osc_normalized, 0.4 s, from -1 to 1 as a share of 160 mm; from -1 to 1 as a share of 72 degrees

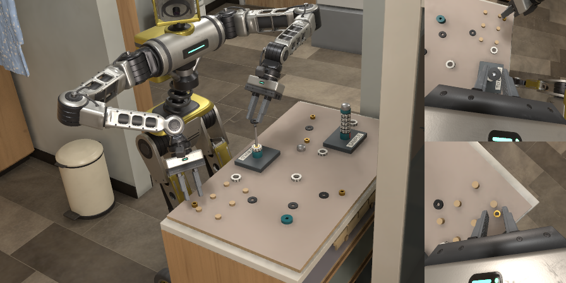R 427 -355 54, 46 -20 -87, -40 -92 0, 31. L 420 -66 172, 4 -61 -79, -100 -8 0, 28. Base. Camera 1522 -1226 1080, -64 56 -52, 71 70 -10

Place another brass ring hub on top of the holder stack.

[0.013, -0.008, -0.075, 0.000, 0.000, 0.000, 0.44, -0.002, -0.002, -0.002, 0.000, 0.000, 0.000, 1.00, 0.000, 0.000, 0.000]
